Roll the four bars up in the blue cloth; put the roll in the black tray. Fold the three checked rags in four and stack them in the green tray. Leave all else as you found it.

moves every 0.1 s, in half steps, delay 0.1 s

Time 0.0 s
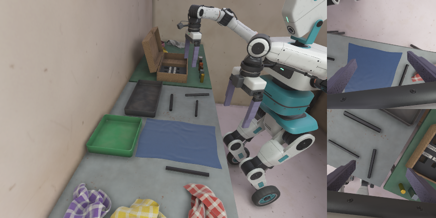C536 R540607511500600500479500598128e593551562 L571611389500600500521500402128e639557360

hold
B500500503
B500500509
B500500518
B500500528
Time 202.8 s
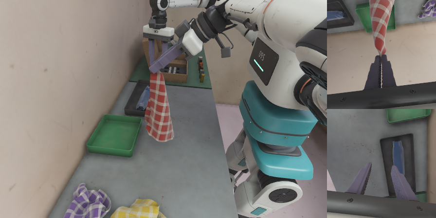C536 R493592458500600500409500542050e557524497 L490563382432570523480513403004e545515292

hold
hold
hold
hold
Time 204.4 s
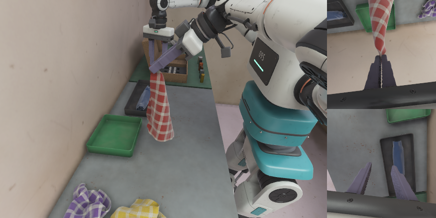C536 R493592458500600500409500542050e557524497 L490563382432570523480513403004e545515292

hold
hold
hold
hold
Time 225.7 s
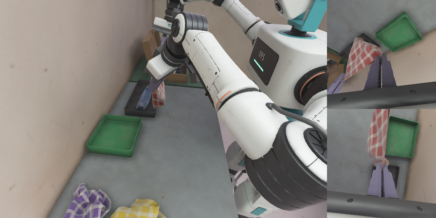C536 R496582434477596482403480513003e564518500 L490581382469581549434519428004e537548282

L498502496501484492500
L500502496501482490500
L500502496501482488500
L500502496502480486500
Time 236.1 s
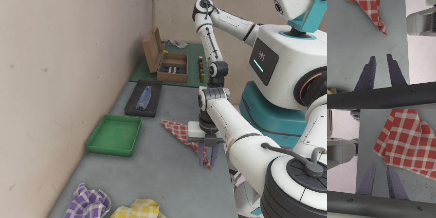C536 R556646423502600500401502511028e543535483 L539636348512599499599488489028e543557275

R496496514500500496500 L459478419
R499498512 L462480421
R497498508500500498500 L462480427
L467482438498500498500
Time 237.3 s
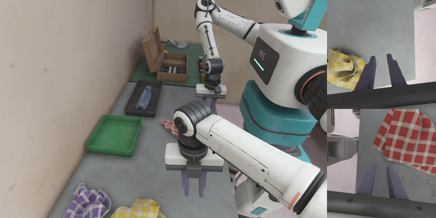C536 R556645426505600499401505511028e545534487 L523627318514599499598486489028e563555262

R492502501 L503502508500498500500
R481502504500502500500 L504504519500494500500
R467504506500504500500e506516517 L506508535498488502500
R451506509500506502500e507528525 L508510551498482502500e466496518
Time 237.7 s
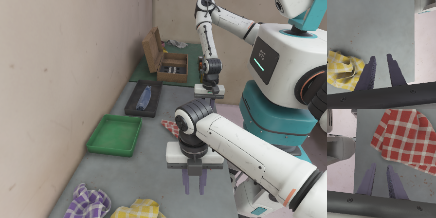C536 R553645427505600500401505512028e545534488 L524628321514599499599486492028e562555262

R438508511500506502500e506524521 L513514566498476502500e455492525
R428508514502506502500 L516516574496472502500
R422510513502508502500 L517518580496470502500
R416510513500508504500 L519520587498468502500
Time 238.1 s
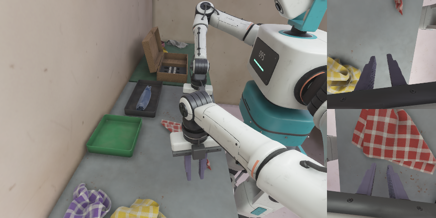C536 R539647429504600500401504517028e546538492 L527631335513599498599487511028e552554268

R414510515500508504500 L520520589498468504500
R416510515502508504500 L521520587498468504500
R418510515502508504500e489510487 L519518583498470502500e445504564
R424510514500508504500e490508485 L519518579500472502500e451504565
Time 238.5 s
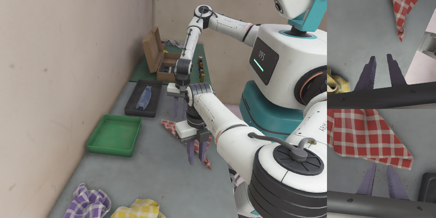C536 R523649432502600500402502522028e545542491 L531635352511599498595490531028e538556280

R434508511500506504500e491512489 L522518575500472504500
R447506510500506502500 L528520574498472504500
R461504508 L532520576500472504500
R473504503502502502500 L537522581500470504500
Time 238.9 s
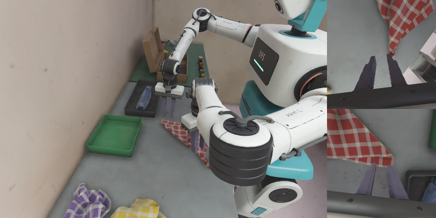C536 R507651435501600500404501528028e543545489 L537640371509600498585493552028e528557296

R488502501 L543522583499470506500
L545524583499470506500
L545524582499470506500
L546522578501470506500
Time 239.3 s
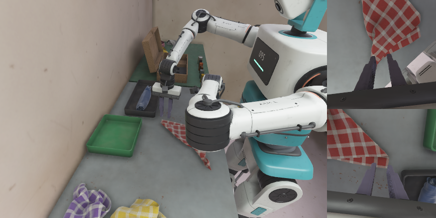C536 R505651435500600501404500528028e542546488 L546645389505600499571497570028e521563316

L544520573502472504500e498520592
L543520567502476504500
L536516556502480504500
L529512546502482504500
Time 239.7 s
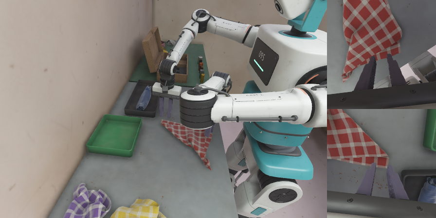C536 R505651435500600501404500528028e542546488 L555649404502600499557499582028e520568337

L521510532502488502500
L514506520502492502500
L507502509
hold
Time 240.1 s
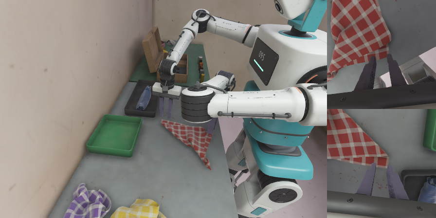C536 R505651435500600501404500528028e542546488 L560651410500600500549500587028e522571346

hold
R500512498 L500514500
R500526498 L502526500
R498534498 L504534500
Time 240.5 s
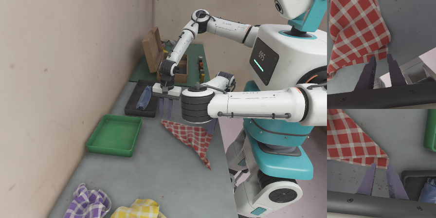C536 R505653435500600500404500528028e542546488 L560653410500600500549500587028e522571347

R498532500 L504534502
R500526498 L502524502
R500516498 L500514500
R500508500 L500508498
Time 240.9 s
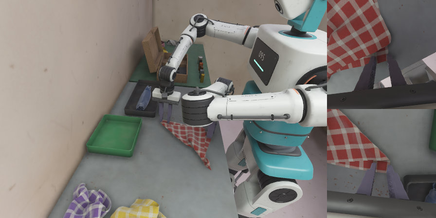C536 R505659434500600500404500528028e541551486 L560659411500600500549500587028e523575347

R500504502 L500506500
hold
L500502500
hold
hold
R500502500500500500493 L500502500500500500492
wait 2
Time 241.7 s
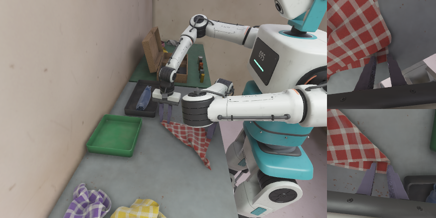C536 R505660434500600500404500528028e541551486 L560660411499600500549500587028e523576347

hold
hold
hold
R500502500500500500495 L500502500500500498496
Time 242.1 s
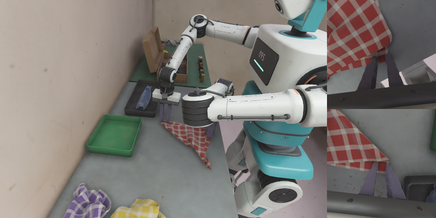C536 R505660434500600500404500528021e541551486 L560660411499600500549500587021e523576347

R502502500 L498502498
R502502500500500500494 L498502498500500500493
R504502500 L498502498
R504502500500500500494 L498502496500500500494
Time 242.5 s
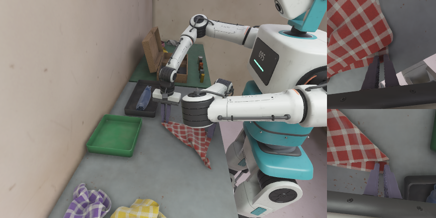C536 R505660434500600500404500528011e541551486 L560660410500600500549500587011e523576347

R506502499500500500494 L496502496500500500495
L498502496
hold
L498502498
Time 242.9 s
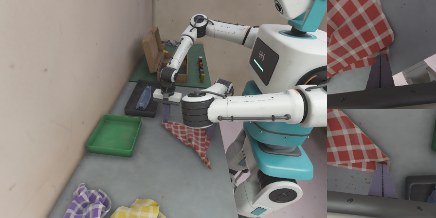C536 R506660434500600500404500528001e541551486 L560660410500600501549500587000e523576346

hold
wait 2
R502494500 L498494498
R502488500500500500515 L498486498500500500513
R500486500 L500486500
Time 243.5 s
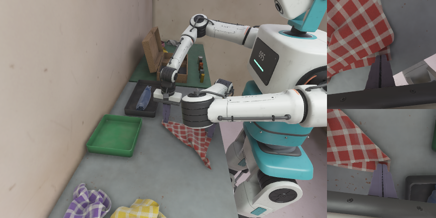C536 R506659434500600500404500528000e541551487 L560659409500600500549500587002e522575346

R502490498500500500531 L500492498500500500527
R504494498 L498496498
R504498500500500500540 L496498498498500500515
R504498500500500500523 L498498498
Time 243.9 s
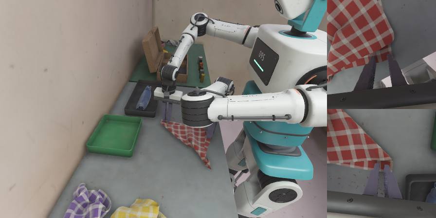C536 R507657434500600500404500528023e542550487 L559657409500600501549500587029e522574345

R504498500 L500498498500500500500
hold
hold
hold
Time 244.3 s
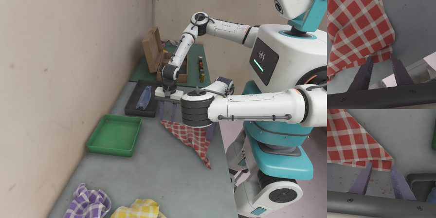C536 R508657434500600500404500528046e542549488 L559657409500600500549500587044e522574345

R498504500 L500504500500494500500
R498508500 L502508502500486500500
R498512500 L502510502500484500500
R498512502 L502510502500486500500
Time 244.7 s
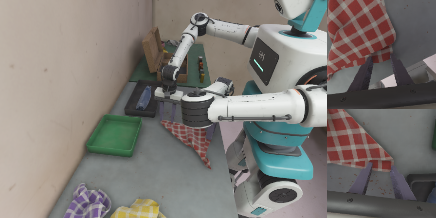C536 R507657434500600500404500528046e542550487 L559658409500600500545500589044e522575345

R500510502 L502510502500490500500
R500508500 L502508502
L500506500
R500504500
